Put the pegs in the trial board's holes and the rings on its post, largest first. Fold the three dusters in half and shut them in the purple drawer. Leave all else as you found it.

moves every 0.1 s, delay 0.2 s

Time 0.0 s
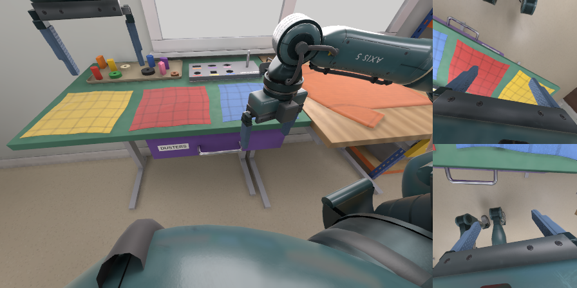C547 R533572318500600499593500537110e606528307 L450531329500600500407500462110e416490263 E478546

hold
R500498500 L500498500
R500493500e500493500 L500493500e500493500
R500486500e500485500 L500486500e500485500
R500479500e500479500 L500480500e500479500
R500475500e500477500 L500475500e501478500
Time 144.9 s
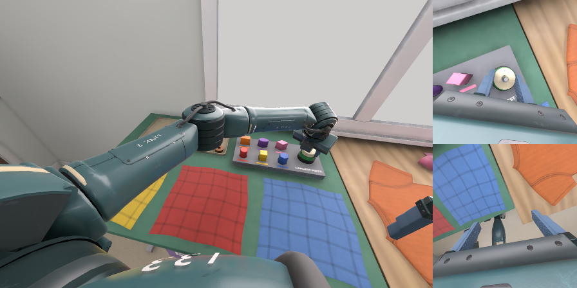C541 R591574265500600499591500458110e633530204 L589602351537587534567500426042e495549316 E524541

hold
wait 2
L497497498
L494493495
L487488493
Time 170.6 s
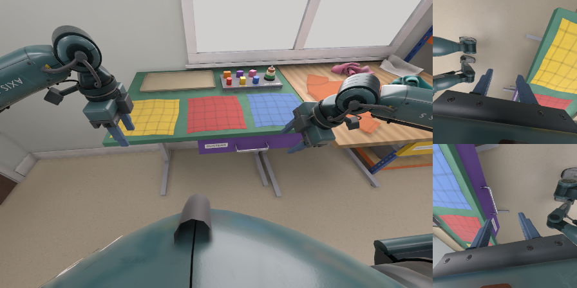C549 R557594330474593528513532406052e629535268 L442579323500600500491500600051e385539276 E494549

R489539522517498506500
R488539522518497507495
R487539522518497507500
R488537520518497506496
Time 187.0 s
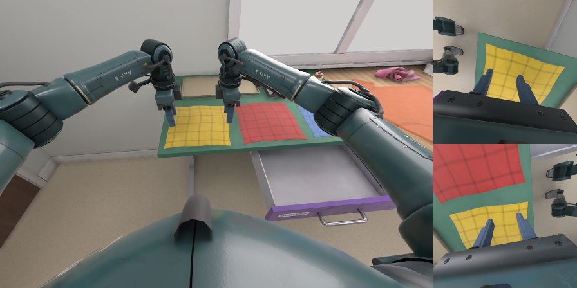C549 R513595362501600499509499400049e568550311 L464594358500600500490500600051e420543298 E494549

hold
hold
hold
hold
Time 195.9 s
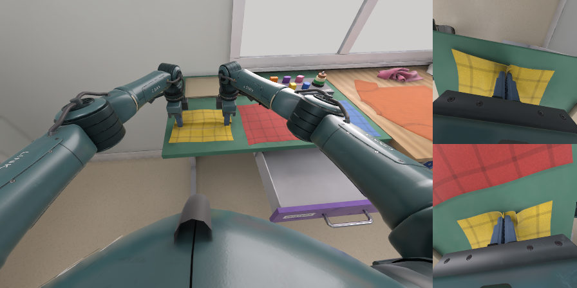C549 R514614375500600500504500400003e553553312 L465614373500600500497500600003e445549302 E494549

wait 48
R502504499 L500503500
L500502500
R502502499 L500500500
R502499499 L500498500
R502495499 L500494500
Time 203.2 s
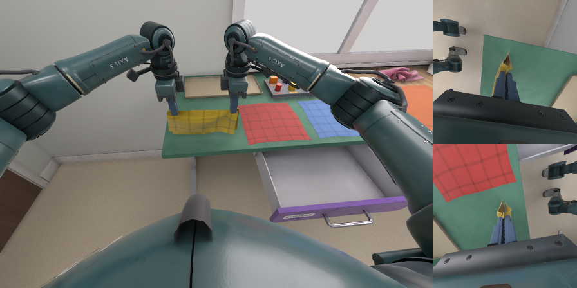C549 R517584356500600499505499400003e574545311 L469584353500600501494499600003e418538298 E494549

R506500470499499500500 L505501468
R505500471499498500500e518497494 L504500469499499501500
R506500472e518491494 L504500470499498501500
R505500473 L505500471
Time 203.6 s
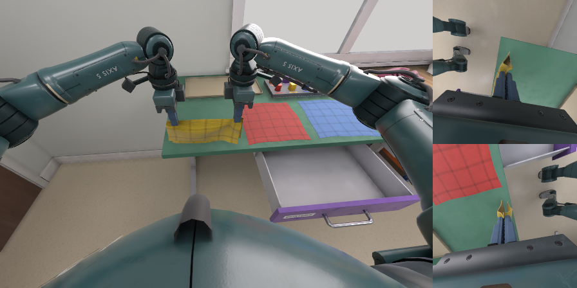C549 R519584344500600500507500400003e583543309 L471584340501600501493499600003e411540295 E494549

R505500475499499499500 L504500474
R504501480 L503500479
R503501486 L502500484500499500500
R502501491 L501501490
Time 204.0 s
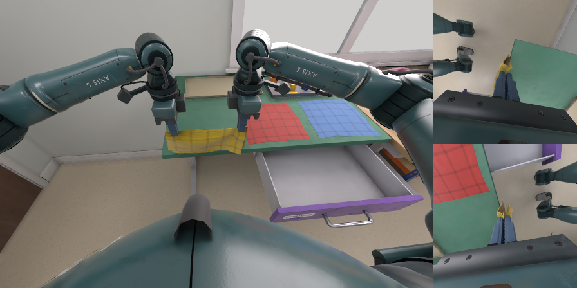C549 R521583333500600499508499400003e589541307 L472583329500600500492500600003e407541293 E494549

R501500495 L501501495
R501500498 L500501498499500500500
hold
hold
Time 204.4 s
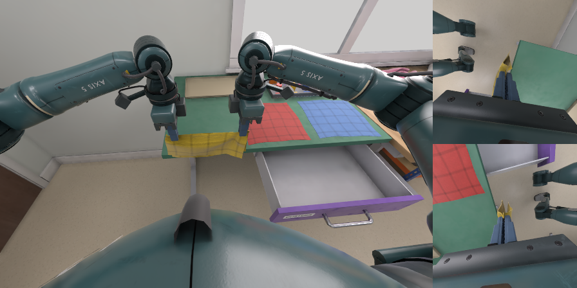C549 R521583330500600499508499400003e591541306 L473583326500600501491499600003e406541293 E494549

hold
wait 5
B500497500
B500493500
B500488500
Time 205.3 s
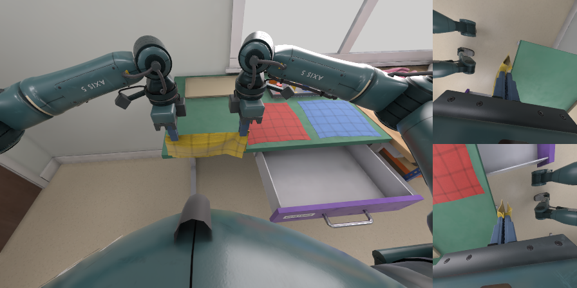C549 R522583330500600499508499400003e591541306 L473583326501600500491500600003e406542293 E494549

R501501500 B500484500
B500480499
B500477499
B500474499
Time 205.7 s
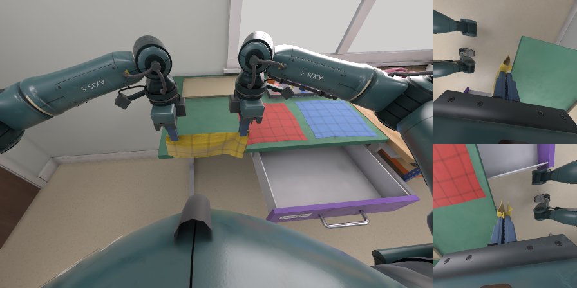C549 R522583330500600499508499400003e591541306 L473583326501600500491500600003e406542293 E494549

B500471500
B500467500
B500465500
B500463499
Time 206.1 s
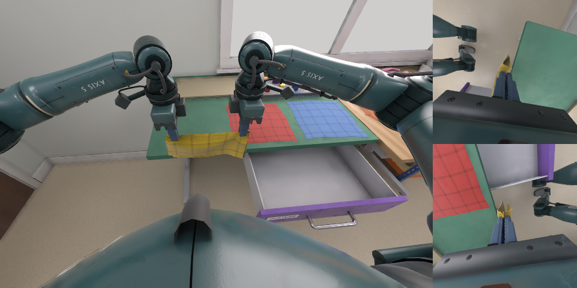C549 R522583330500600499508499400003e591541306 L473583326501600500491500600003e406542293 E494549

B500462499
B500460499
B500460499
B500460499
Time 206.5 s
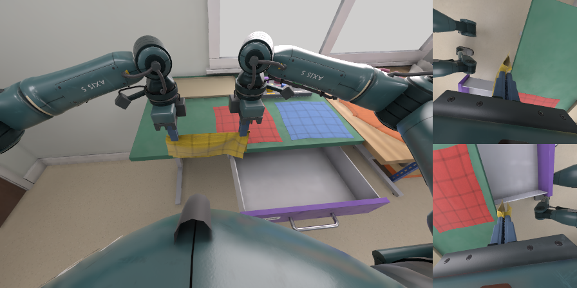C549 R522583330500600499508499400003e591541306 L473583326501600500491500600003e406542293 E494549

B500461500
B500462500
B500463499
B500465499
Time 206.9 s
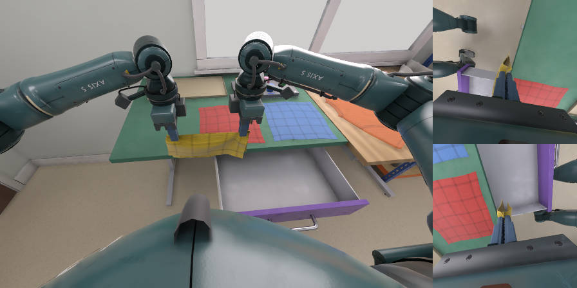C549 R521584330500600499508499400003e591541306 L473583326501600500491500600003e406542293 E494549

B500467499
B500470500
B500473500
B500476500
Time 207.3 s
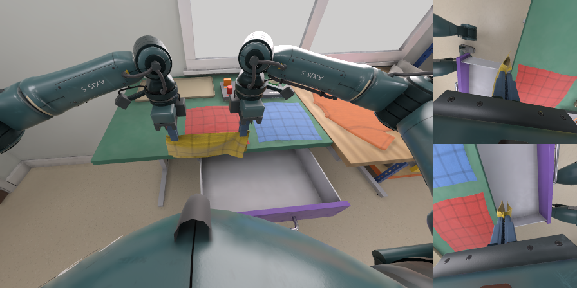C549 R521584330500600499508499400003e591541306 L473583326501600500491500600003e406542293 E494549

B500480499
B500484499
B500488500
B500492500
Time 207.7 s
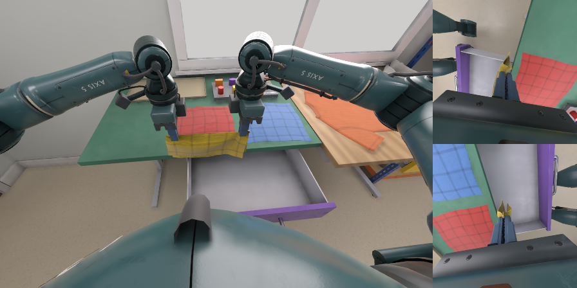C549 R521584330500600499508499400003e591541306 L473583326501600500491500600003e406542293 E494549

hold
hold
hold
R500500500500500500500 L500500500500500500500
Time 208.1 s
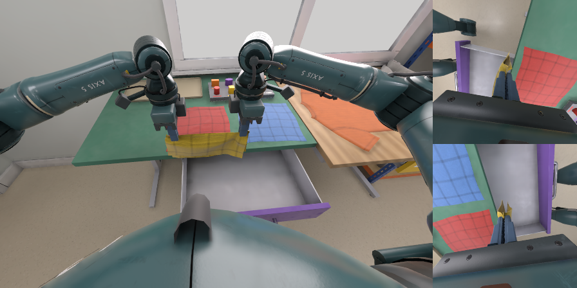C549 R521584330500600499508499400003e591541306 L473583326501600500491500600003e406542293 E494549

hold
hold
hold
hold
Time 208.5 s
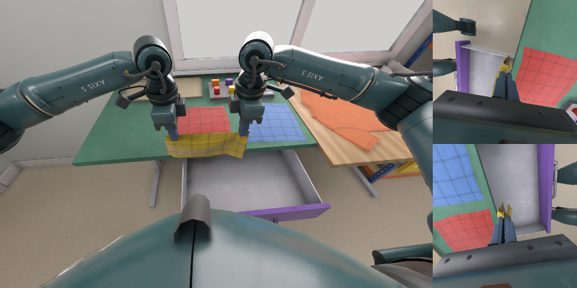C549 R521583330500600499508499400003e591541306 L473583326501600500491500600003e406542293 E494549

R501502500 L500502500
R501505501 L501505500
R502510501 L503511501
R504516502 L504516502
R506522503 L506521502
R507526503 L507525502
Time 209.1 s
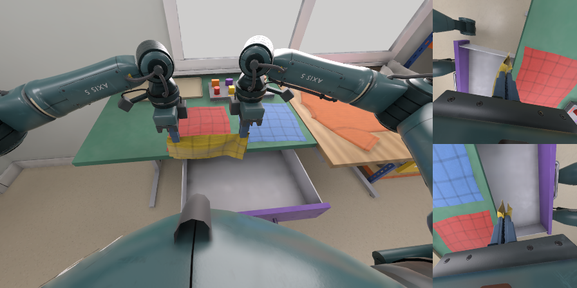C549 R522586330500600499508499400003e592542306 L474586326501600500491500600003e406542293 E494549

R507527504501499500500 L508528503
R507529503 L508530503
R507530503 L508530502
R507529504 L508530502
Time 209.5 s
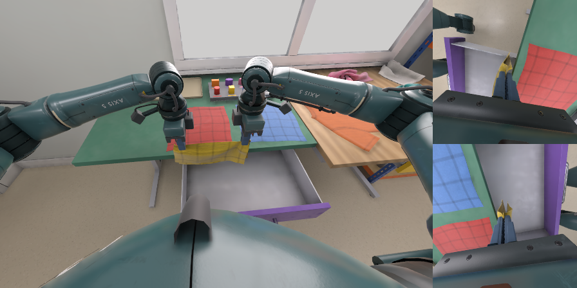C549 R525597331500600500509500400003e594546304 L477596327501600500491500600003e409547293 E494549

R507528503 L508528502
R506526501 L507526501
R505523499 L505523498
R503520496 L504520496500499500500
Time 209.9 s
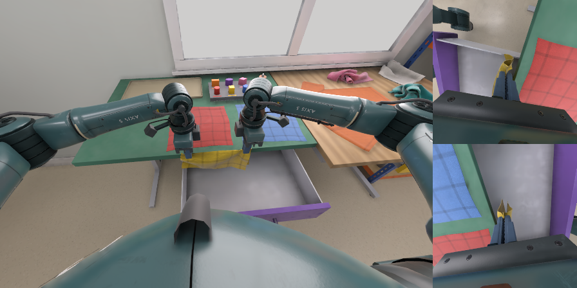C549 R528609332500600499509499400003e596552302 L480609328501600500491500600003e412553294 E494549

R502517494501499500500 L503517494
R502515493 L502515493
R501513492 L501513491
R501512491 L501512490
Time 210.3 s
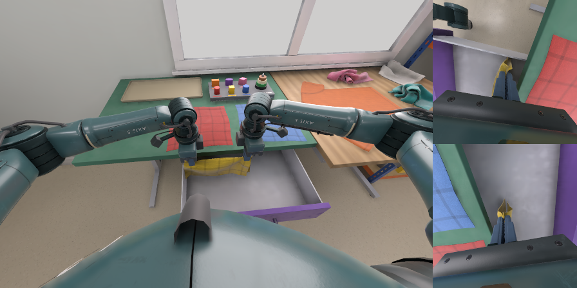C549 R529617330500600500510500401003e597555300 L482617326500600500490500599003e413557293 E494549

R501512490 L501511490
R501511489 L501512490
R501511489 L501511489
R501510489 L501511488
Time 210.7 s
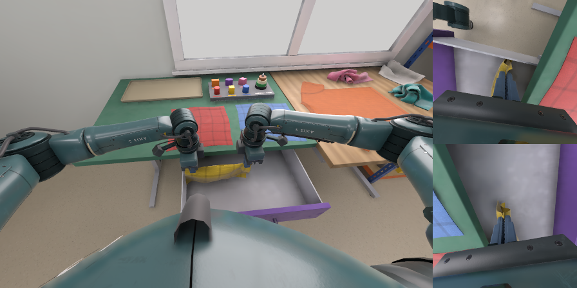C549 R530622327500600500510500401003e598558299 L482622322500600500490500599003e413560292 E494549

R501510489 L501510488
R501511489 L501510489
R501510489 L501510490
R501509490 L501510490
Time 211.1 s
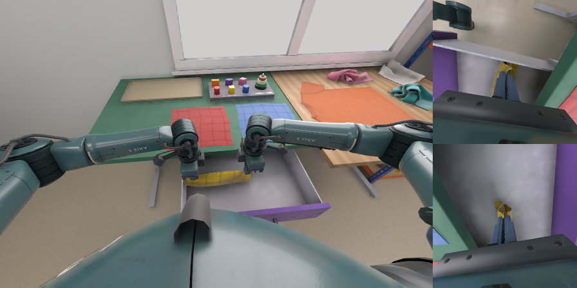C549 R530626322500600500510500401003e599560297 L483626317500600500490500599003e412563290 E494549

R501508491 L501508491
R501507492 L501506493
R501504496 L501504495
R501503498 L501503497
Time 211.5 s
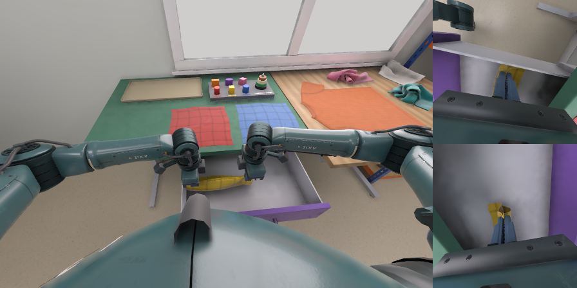C549 R530630318500600500510500401003e600562295 L483630313500600500490500599003e412565289 E494549

R500501499
hold
hold
R500500500
L500500499
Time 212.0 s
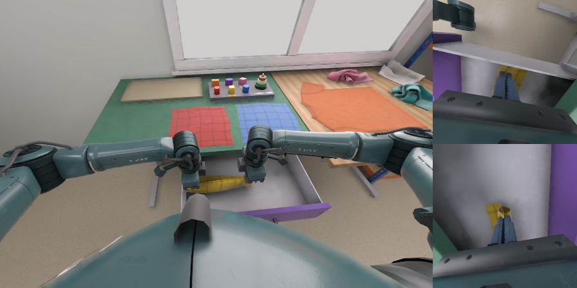C549 R531631317500600500510500401003e601562295 L483631312500600500490500599003e412566289 E494549

R500501499 L500501499
R500502497 L500502498
R500504496 L500503496
R501504495 L500504495
R501504495 L500504495
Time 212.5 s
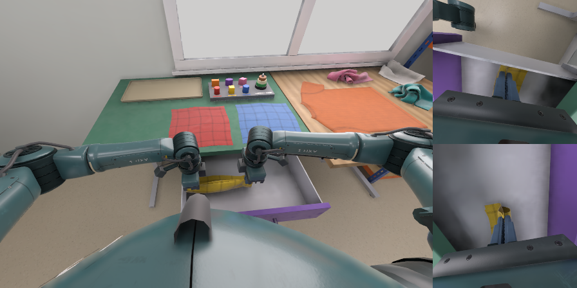C549 R531631316500600500510500401003e601563295 L483632312500600500490500599003e412567289 E494549

R501504496 L501504496
R500504496 L501504496
R500503496 L501504495
R500503495 L500503495e500507496
